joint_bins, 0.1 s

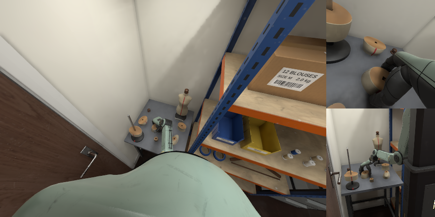R joints -20 9 75 26 -55 -40, 544 265 22, -5 4 -100, 63 78 0, 76, tips 19 10 149, 27 105 150, 5 104 150, -16 98 146. Torso joints 722. Base. Head 21 52. Camera 100 27 975, 57 22 -79, 36 -93 0

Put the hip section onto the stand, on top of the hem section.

128 128 128 128 128 128 167 128 128 128 128 129 128 128 129 128 128 128 128 128 128 128 128 128 128
